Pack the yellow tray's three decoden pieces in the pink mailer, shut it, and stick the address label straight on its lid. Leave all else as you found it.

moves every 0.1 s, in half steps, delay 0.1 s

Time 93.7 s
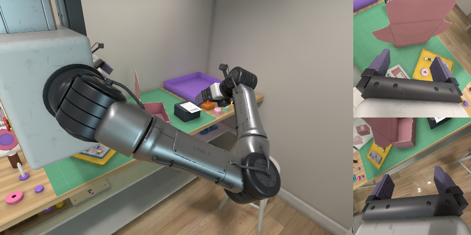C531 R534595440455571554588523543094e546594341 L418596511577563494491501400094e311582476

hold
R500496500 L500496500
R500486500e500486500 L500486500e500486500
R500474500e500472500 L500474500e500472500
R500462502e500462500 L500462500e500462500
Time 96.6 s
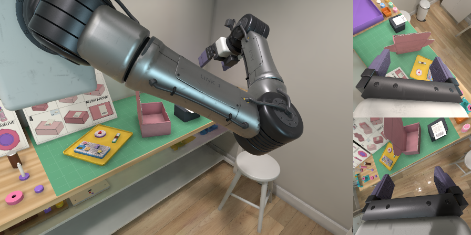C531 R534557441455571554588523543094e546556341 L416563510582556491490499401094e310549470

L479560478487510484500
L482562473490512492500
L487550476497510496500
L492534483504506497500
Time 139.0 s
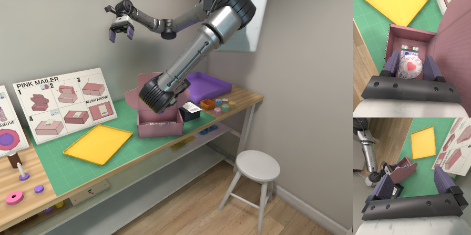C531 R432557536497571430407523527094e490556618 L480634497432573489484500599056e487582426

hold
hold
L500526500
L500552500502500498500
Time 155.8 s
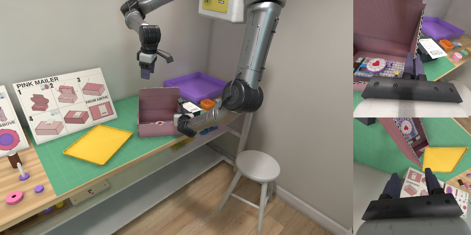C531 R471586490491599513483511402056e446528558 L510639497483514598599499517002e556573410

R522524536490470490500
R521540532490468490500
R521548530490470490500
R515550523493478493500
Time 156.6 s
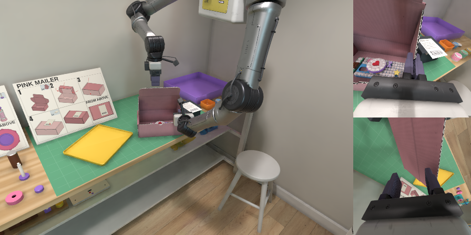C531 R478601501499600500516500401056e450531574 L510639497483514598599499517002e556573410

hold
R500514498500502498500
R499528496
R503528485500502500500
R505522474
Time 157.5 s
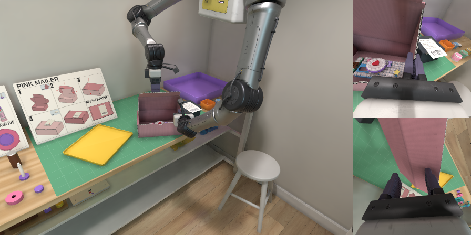C531 R478609494500600500515500401055e452537566 L510639496483513598598499517002e556574410

R504538489
R503540495
R500540502
R500538508
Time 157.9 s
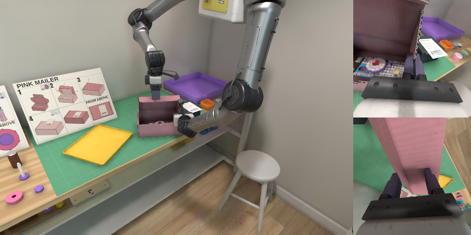C531 R479617492500600500515500401056e454541564 L510639496483513598598499517002e556574410

R499538515500500500500
R498538519
R498536521
R498532519 L500498500500500500510
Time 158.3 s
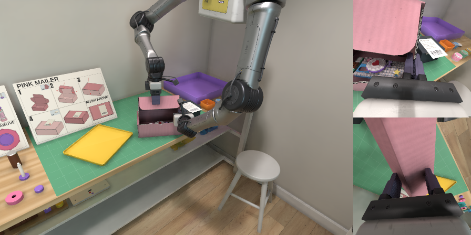C531 R478624495500600499515499401056e456543566 L510639497483514598598499517002e556574410

R499520515 L500498500
hold
hold
hold
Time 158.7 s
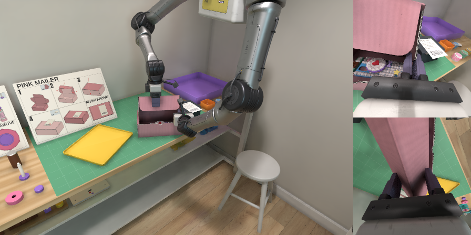C531 R478627496500600499515499401057e457543567 L510638497483514598598499517012e556573410

hold
hold
hold
L504498481
R500506502 L508496462
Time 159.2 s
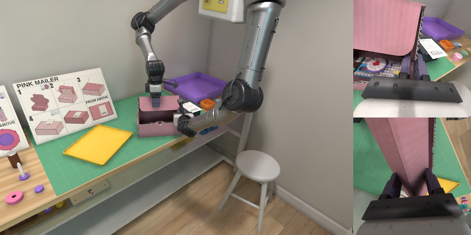C531 R478627496500600499515499401057e457544567 L510638496483513598598499517012e557573409

R501510496509500502500 L511494443
R503518493519500502500 L511492436e509480455
R503526487527500503500 L509492443e506482460
R503530485534500505500 L506494460
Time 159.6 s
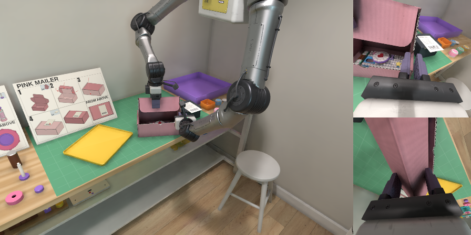C531 R478629495499600508515508401057e457545558 L512637484483514598598499517012e559569400

R503532485536500507500 L504496481
R503532485536500505500
R502532489536500505500 L500500500
R502532489534498505500
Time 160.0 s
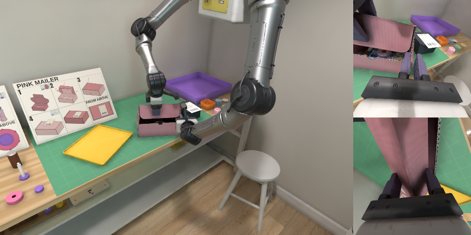C531 R479636491495594534514535407057e462550540 L513636480483513598598499517012e560569398

R502528491529498504500
R503520493521500504512
R501512494504500501500
R501508494487500499500
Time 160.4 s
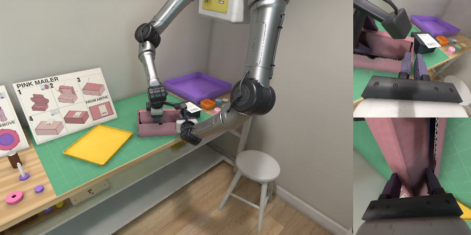C531 R479641490492585552513552416058e468553530 L513636480483513598598499517012e560569398

R501506494474500495500
R501508494466500495500
R501512496462500496500
R501514494462500494500
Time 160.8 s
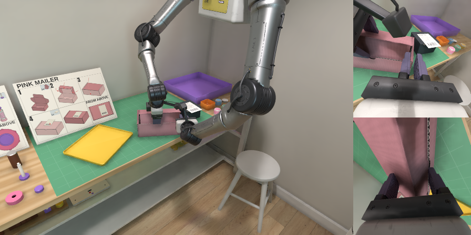C531 R479642488495594534514535407070e465552539 L513636480483513598598499517012e560569398

R503520493464500493500
R501524494464500495500
R502522498471500496500
R500516500479500496500
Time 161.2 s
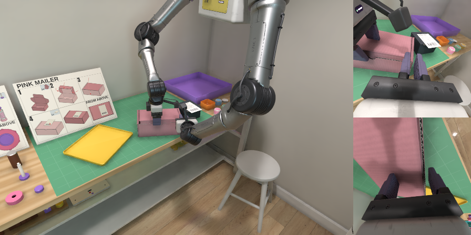C531 R480646487498600510515510402069e465553548 L513636480483513598598499517012e560569398

R500510498487500499500
R500504500
hold
hold
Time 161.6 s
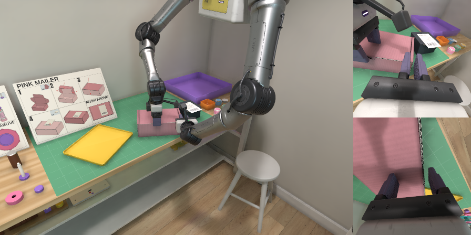C531 R480647487499600503515503401069e465554550 L513636480483513598598499517012e560569398

R500484500495504497500 L505498503503498493513
R500462498493510493460 L512498508507496486500
R500454498489518488460 L519496512510494480500
R500460498488524482460 L521496512513492475500
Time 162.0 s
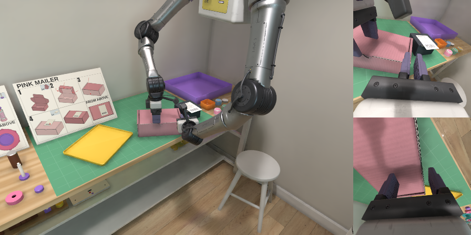C531 R480641486504600498508498400069e462551555 L515636481481511598597489520012e562569399

R499468496488528480500 L523498514515490472500
R499474496488528480500 L522498516514490470500
R502482498486528482460 L522498516512490471500
R502486500486528482460 L520500516513490473500
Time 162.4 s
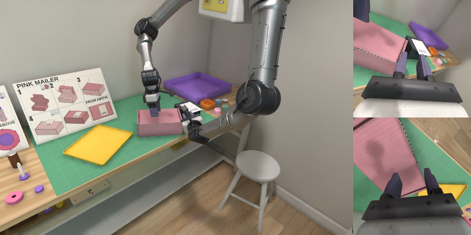C531 R480635486517598486486489402044e462550563 L520635485476505597591466524025e566570401

R503490504487528484460 L520502518515490472500
R503492505485530485465 L518504519514492470500
R504496507485530485500 L518506519514492470500
R504500509485530487500 L519506521513490473500
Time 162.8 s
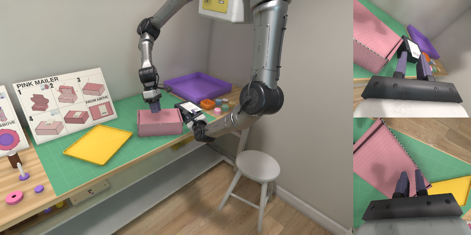C531 R480633487524593471463482409008e465551572 L524636489470501595579444525025e570572404

R504502511485530489500 L519508521513490473500
R505504513485530489500 L519510523514490470500e508508521
R505504515485530489500 L517510523514490470500e507508523
R506504517485530489500 L515512523514492470500e511510524
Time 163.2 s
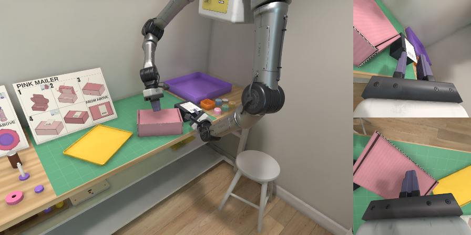C531 R481633489524587458444477421000e469553579 L527638493464498593565428524025e572574408

R506506519487532488500 L517514523512492471500e514510528
R505504524488532490500 L515512525513490473500e514510528
R505496525488532490500 L517514525515490472500
R505492534491532488500 L517514525514492470500
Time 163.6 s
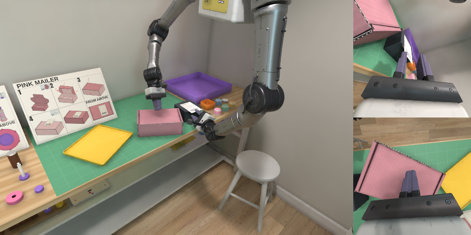C531 R483634494518580443422476442000e478555591 L531641499456497590544412519025e576576415

R502484540493532487500 L517512525512492471500
R501474545495532485500 L517512525512490471500
R501464553499532484500 L520514527514490470500
R500458559503530483500 L517514525515490472500
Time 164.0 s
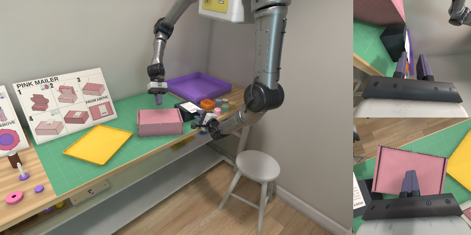C531 R483628504512577437408484463000e485552604 L536644504449498586522403511025e579578422

R501452563505530483500 L517514525513490473500
R499448564505528483500 L517514523511492473500
R499454553505520485500 L514510520510494480500
R498464539506514489500 L509508512507496486500
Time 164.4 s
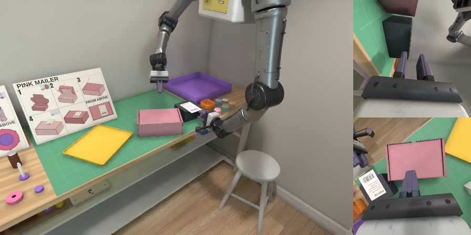C531 R483618518509578438402497482000e490542617 L539647509444501583503400503025e582579428

R500480518503508493500 L503504505502496491500
hold
L502500498500500500500
hold
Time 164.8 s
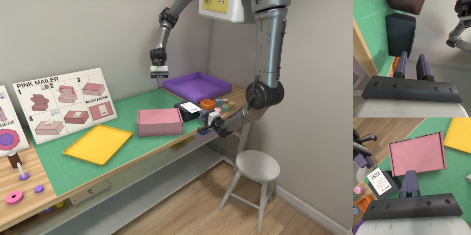C531 R483615520509578438401500485000e490540620 L540647510443502582499400501025e583579429

R498500500
L499500504
L489500515
L481500528
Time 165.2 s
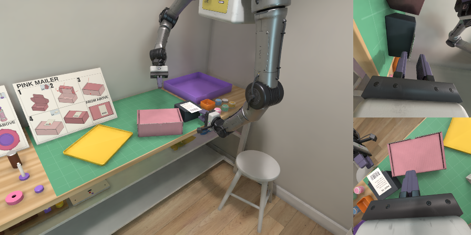C531 R483615520509578438401500485000e490540620 L539647511443502582499400501025e582579430

L478498533
L479498529498500500475
L481500524
L484502522500500500500
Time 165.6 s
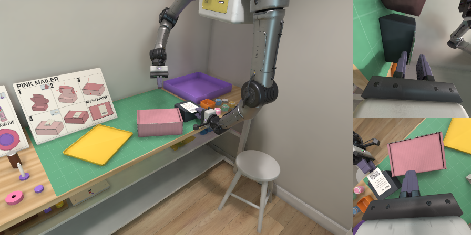C531 R482615520509578438401500485000e490540620 L535647517443502582499400502025e580580434

L491500514
hold
hold
hold
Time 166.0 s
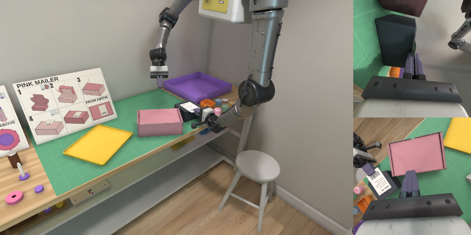C531 R482615520509578438401500485000e490540620 L533647520443502582499400501000e578580437

hold
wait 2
L502502498
hold
hold
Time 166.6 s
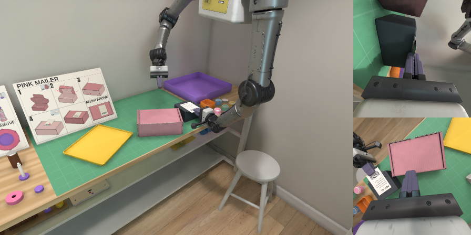C531 R482615520509578438401500485000e490540620 L533647520443502582499400501000e578580437

hold
L500478490500502500500
L498456480498504500500e513492436
L484444464496508499500e500486412
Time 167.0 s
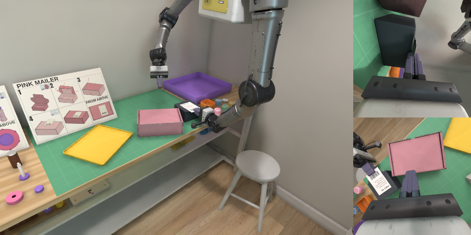C531 R482615521509578438401500485000e490540620 L533644519444502583499400501000e580579431

L463438461496516499500
L442446459494522501500
L427460454494526499500
L419470453493528497500
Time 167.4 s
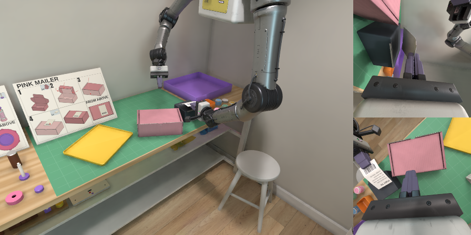C531 R483615520509578438401500485000e490540620 L524632510455506589499400506000e568575411

L415476454491526498500
L415482456491524498500
L416486458491522496500
L412492459488518492500e385450479
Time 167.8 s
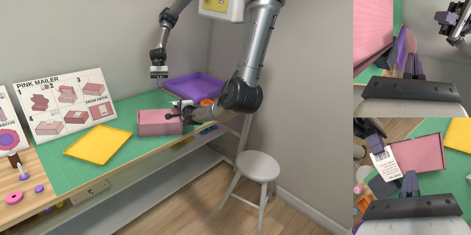C531 R483615520509578438401500485000e490540620 L505627500472513595499401513000e544566401

L415498463484516493500
L431500471485514495500
L451500482487510497500
L476502491492506500500
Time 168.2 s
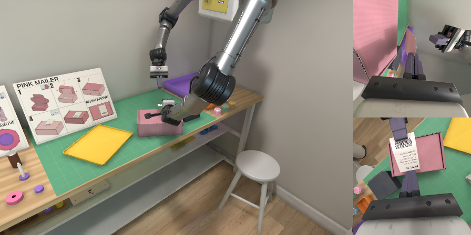C531 R482615520509578438401500485000e490540620 L490627493483523596496403522000e528558399

hold
hold
hold
hold
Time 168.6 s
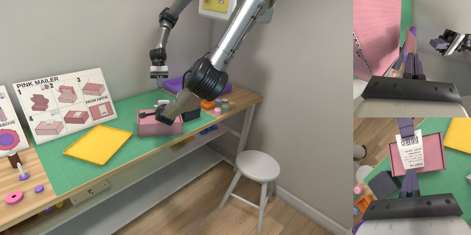C531 R483615520509578438401500485000e490540620 L487627492486526595497403526000e524556400

hold
hold
L500500502
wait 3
R502516489 L499510504
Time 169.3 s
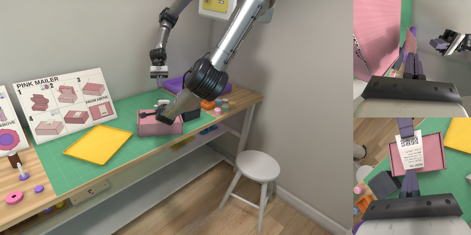C531 R482615520509578438401500485000e490540620 L487627492486526595497403526000e524556400

R504532479 L499522506502500498500
R507540474 L499528504
R505542474 L498530500
R503542475 L500530498
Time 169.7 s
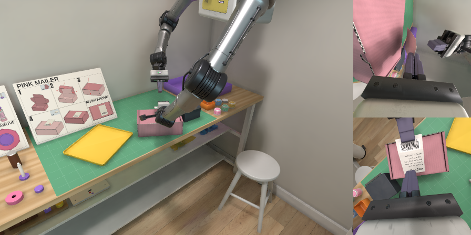C531 R483622516509578438401500485000e491547614 L487632493486526596496403525000e524559405

R505542473502500502500 L501528494
R505542473 L502526491
R503542473 L502528491
R503538477 L502528491
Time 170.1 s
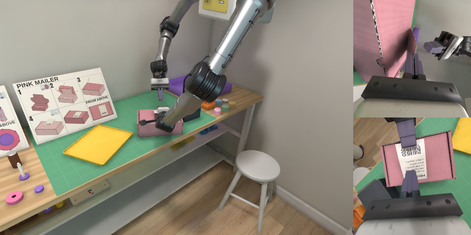C531 R484631510509579439401500485000e492554607 L487638492486525596496403525000e526562409

R502534481 L500524492
R501528487e496512478 L501514496
R499524496
R498522500
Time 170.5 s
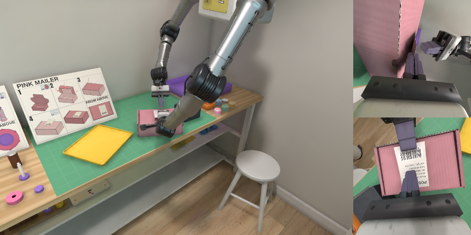C531 R485638506509579439401500485000e492557602 L487642490486525596496403525000e526564412

R502520500 L500500498500500500510
R502520502 L500500498500500500508
R500518502
R498512500 L500500500
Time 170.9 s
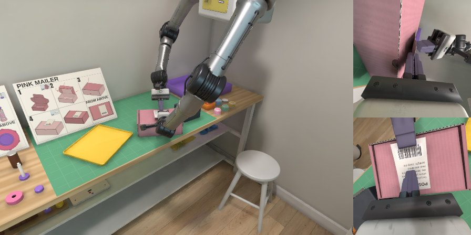C531 R485643507509579439401500485000e492558600 L487642490486526596496403525003e526563411

hold
hold
hold
hold
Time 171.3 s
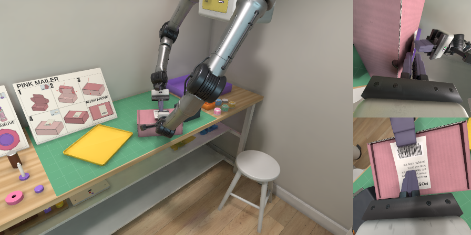C531 R485643507509579439401500485000e492558600 L487642490486525596496403525007e526564412

hold
L501498487
L503494475
L505492464
L504488462500500500533
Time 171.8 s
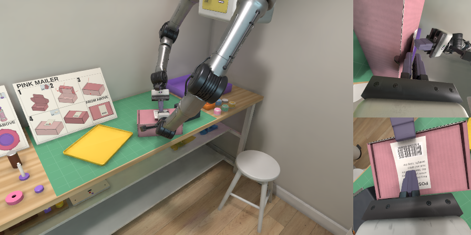C531 R485643507509579439401500485000e492558600 L488641486486526596496403525007e527562408

L508476449e502474449
R500504498 L509464437
R500496490 L510456429
R500488480 L510454431
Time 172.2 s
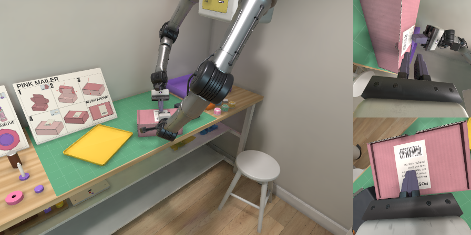C531 R485643506509579439401500485000e492559600 L490634473486526596496403526023e529555394

R503486465500502500500 L509460443
R506494462 L504472462
R506504468 L503486483
R501512477 L501496496
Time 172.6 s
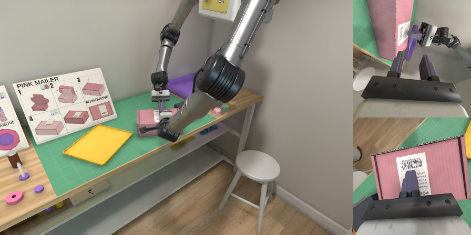C531 R486642498509579439401500486000e494562595 L491627464486526596496403526040e531549385

R500516490
R501516496 L500500500
R501500494
R503490485
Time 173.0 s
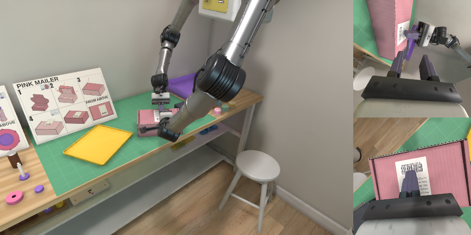C531 R486643497509579439401500486000e494563593 L491627464486526596496403525040e531549385

R506486468
R506492460
R505502464
R503510475
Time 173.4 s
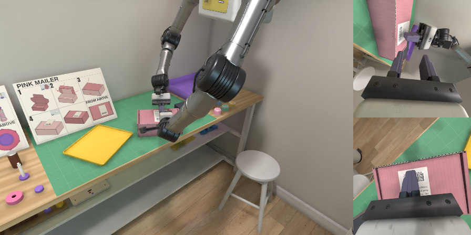C531 R487642489509579439401500486000e495566588 L491627464486526596496403525040e531549385

R501516487
R501518496
R500512500
hold
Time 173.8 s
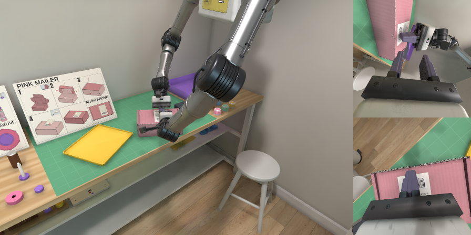C531 R487644487509579439401500486000e495567586 L491627464486526596496403525040e531549385

R500512502
hold
R500508502
R500490502
R499464506500500502540
R499434513500500500540e489480537
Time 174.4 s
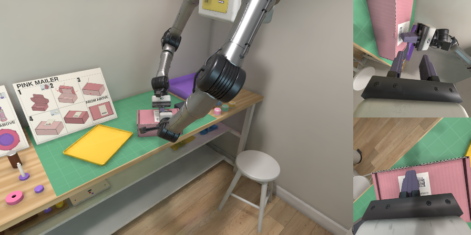C531 R487640488508579439401500486000e496567588 L491627464486526596496403525040e531549385

R497418525500500500540
R493414534500500500540
R496420540500500500540
R497436533500498500536
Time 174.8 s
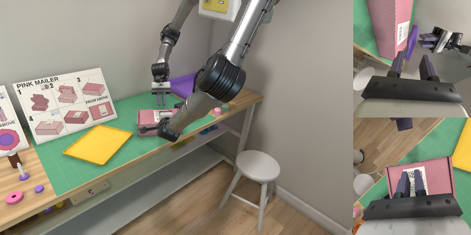C531 R486622495508579439401499486022e493560599 L491627464486526596496403525040e531549385

R497456525
R499478513
R499492504
hold
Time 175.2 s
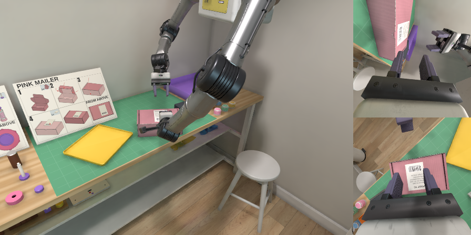C531 R486616498509579440401500486049e492556604 L491627464486526596496403525040e531549385

hold
hold
hold
hold
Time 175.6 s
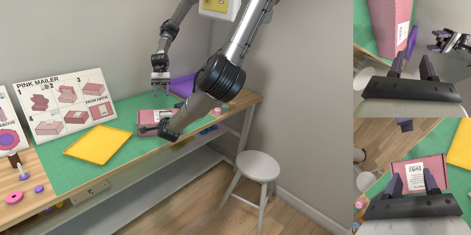C531 R486616498509579439401500485049e492556604 L491627464486526596496403525040e531549385

hold
hold
hold
hold
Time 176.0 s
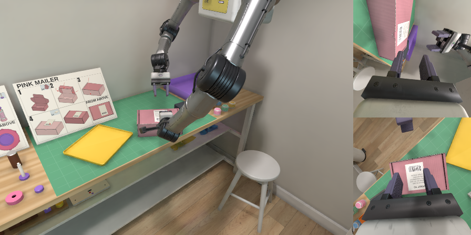C531 R486616498509579439401500485049e492556604 L491627464486526596496403525040e531550385

done
